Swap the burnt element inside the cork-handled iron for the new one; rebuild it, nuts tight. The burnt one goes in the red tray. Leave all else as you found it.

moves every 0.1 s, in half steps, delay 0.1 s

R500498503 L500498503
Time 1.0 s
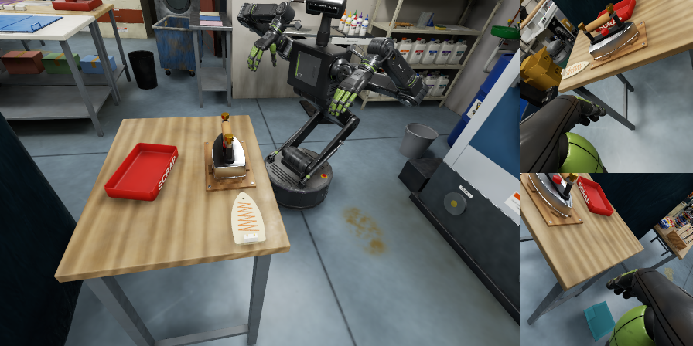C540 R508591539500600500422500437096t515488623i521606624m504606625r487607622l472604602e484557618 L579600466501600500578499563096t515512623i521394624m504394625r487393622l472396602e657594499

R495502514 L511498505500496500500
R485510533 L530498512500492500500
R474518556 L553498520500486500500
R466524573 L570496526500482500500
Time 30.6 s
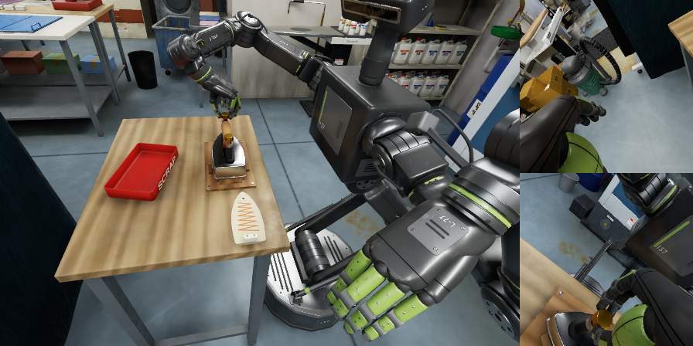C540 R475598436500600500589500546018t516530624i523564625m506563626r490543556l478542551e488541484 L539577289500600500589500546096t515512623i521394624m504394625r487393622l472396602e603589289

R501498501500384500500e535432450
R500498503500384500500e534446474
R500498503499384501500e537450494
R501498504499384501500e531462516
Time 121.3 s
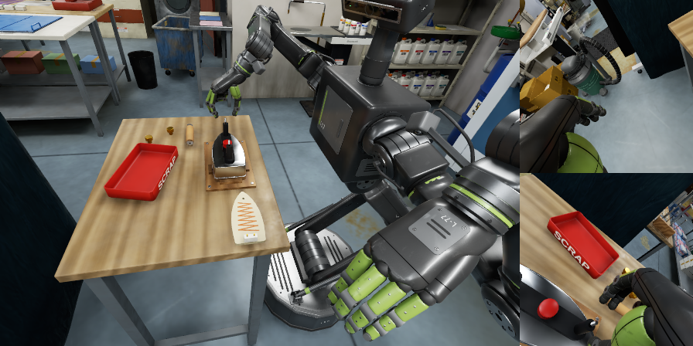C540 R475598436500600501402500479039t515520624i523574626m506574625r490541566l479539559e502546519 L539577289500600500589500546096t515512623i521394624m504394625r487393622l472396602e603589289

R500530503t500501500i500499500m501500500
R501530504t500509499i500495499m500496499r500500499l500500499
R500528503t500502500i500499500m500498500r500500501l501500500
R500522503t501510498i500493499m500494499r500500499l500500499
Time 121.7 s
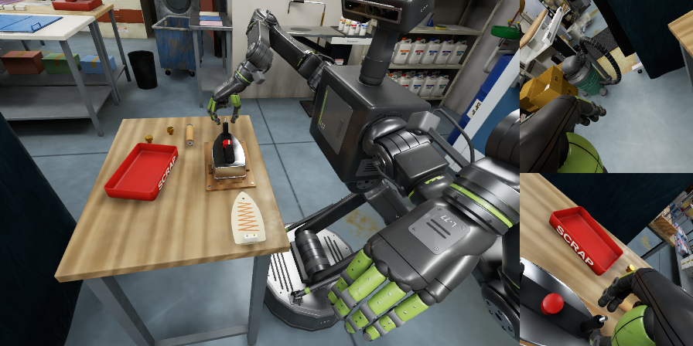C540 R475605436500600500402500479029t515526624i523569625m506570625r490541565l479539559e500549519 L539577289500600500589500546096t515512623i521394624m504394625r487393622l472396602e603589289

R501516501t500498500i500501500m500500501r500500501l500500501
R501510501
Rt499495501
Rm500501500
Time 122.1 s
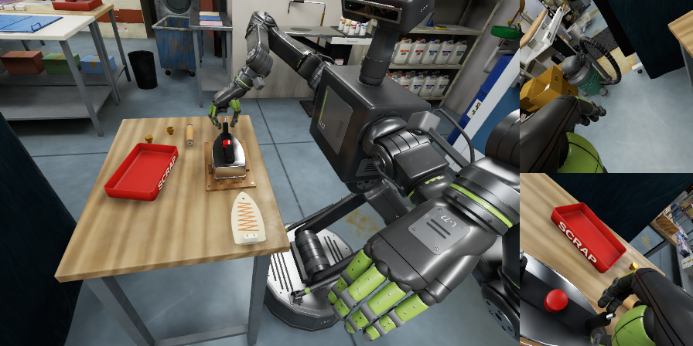C540 R475607436500600500402500479032t515524624i523570625m506570626r490541566l478539560e500550519 L539577289500600500589500546096t515512623i521394624m504394625r487393622l472396602e603589289

hold
Rt500505500i500496500m500494499
Rt500505500m500495500
Ri500496500m500495500
Rt500504500i500496500m500495500
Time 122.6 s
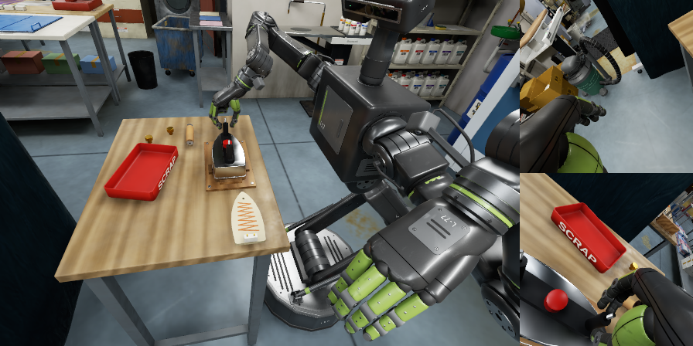C540 R475607436500600500402500479023t515528624i523566625m506565625r490541566l478539560e500550519 L539577289500600500589500546096t515512623i521394624m504394625r487393622l472396602e603589289

Ri500496500m500495500
Rt500503500i500496500m500495500
Rt500503500i500496500m500495500
Rt500504500i500496500m500495500
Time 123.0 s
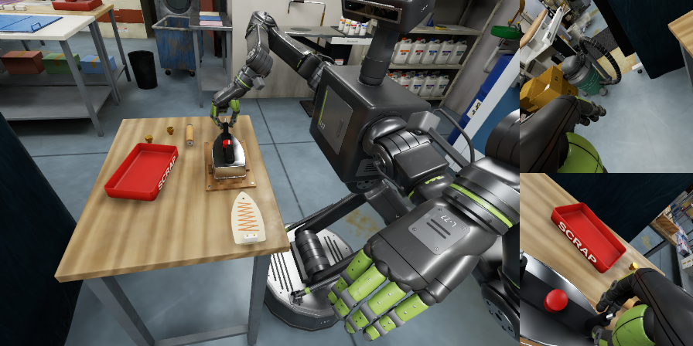C540 R475607436499600500402500479014t515531624i523561625m506559626r490541566l478539560e500550519 L539577289500600500589500546096t515512623i521394624m504394625r487393622l472396602e603589289

Rt500499500i500495500m500500499
Ri500495500
Rt500506498i500499499m500496498r500500499l500500499
R500500503t501511497i499497498m500493498r500500497l501500497
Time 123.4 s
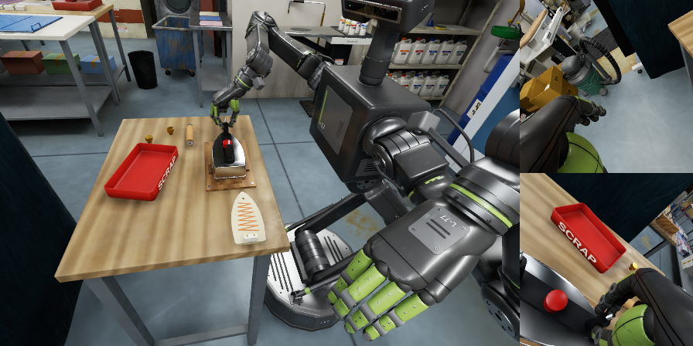C540 R475607436499600500402499479013t515531624i524558626m506559625r490541566l478539560e500550519 L539577289500600500589500546096t515512623i521394624m504394625r487393622l472396602e603589289

hold
Rt500510498i499496499r500500497l501500497
Rr500500497
Rm499494498l500500498
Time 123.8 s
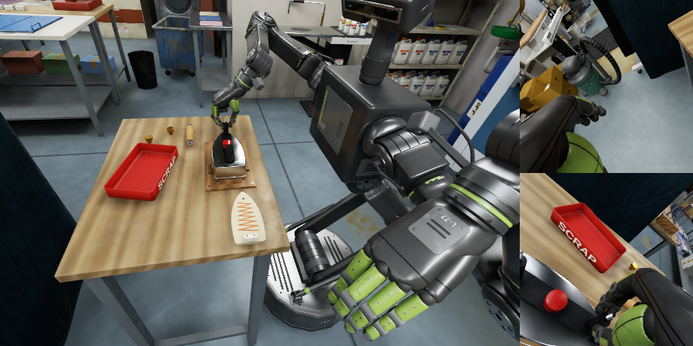C540 R475607436499600500402499479011t516533624i523558625m507558625r490540562l479539556e500550519 L539577289500600500589500546096t515512623i521394624m504394625r487393622l472396602e603589289

Rr500500497l500500498
hold
Rr500500497l500501498
hold
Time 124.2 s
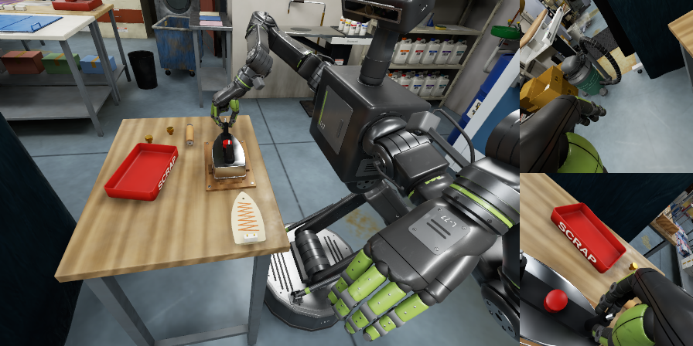C540 R475607436499600500402499479011t516533624i523558625m506558626r491540558l479540553e500550519 L539577289500600500589500546096t515512623i521394624m504394625r487393622l472396602e603589289

hold
Rr499501498l500501498
hold
R499500504
Rm500493497r500502499l500501499
R500494503
R500482503
R500460503
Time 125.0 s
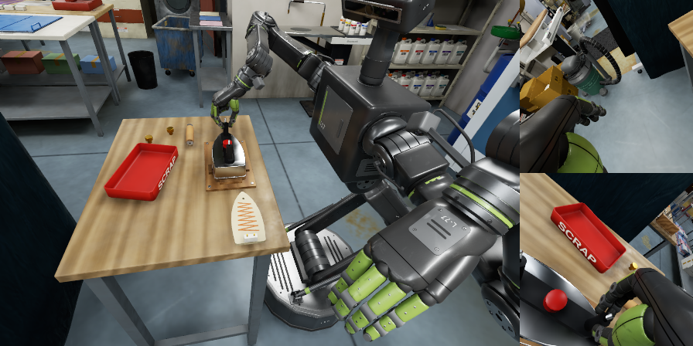C540 R475606436500600500402500479011t516533624i523559625m506558626r490543556l478542551e500550519 L539577289500600500589500546096t515512623i521394624m504394625r487393622l472396602e603589289

R500438503
R501430501e518468501
R501432501t498510497
R500450503
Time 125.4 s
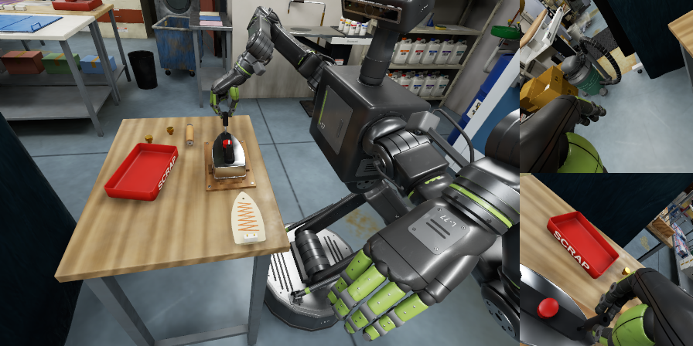C540 R475594436499600500402499479011t516533625i523558625m506558626r490543556l478542551e504544519 L539577289500600500589500546096t515512623i521394624m504394625r487393622l472396602e603589289

R500478503
hold
hold
R484488499
